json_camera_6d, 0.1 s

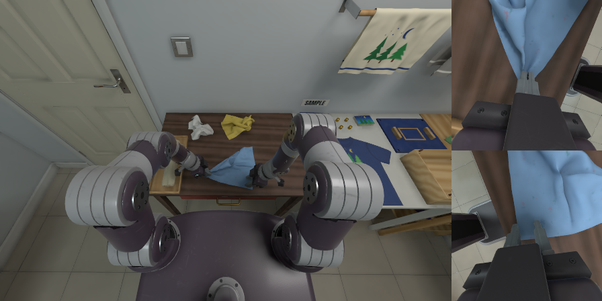R 112 149 859, -42 42 81, 19 -83 53, 30. L -89 113 891, 42 43 80, 16 83 -53, 2. Base. Head 0 57. Camera 1620, 0 -54 -84
{"right": {"position": [0.112, 0.149, 0.859], "rotation": [-0.888, -0.374, -0.267, 0.190, -0.828, 0.527], "gripper": 0.030}, "left": {"position": [-0.089, 0.113, 0.891], "rotation": [0.896, -0.346, -0.279, 0.157, 0.834, -0.530], "gripper": 0.002}, "base": [0.000, 0.000, 0.000], "head": [0.002, 1.001]}

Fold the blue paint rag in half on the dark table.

{"right": {"position": [0.110, 0.150, 0.859], "rotation": [-0.886, -0.377, -0.271, 0.192, -0.829, 0.525], "gripper": 0.030}, "left": {"position": [-0.088, 0.114, 0.891], "rotation": [0.896, -0.345, -0.280, 0.156, 0.834, -0.530], "gripper": 0.000}, "base": [0.000, 0.000, 0.000], "head": [0.003, 1.001]}
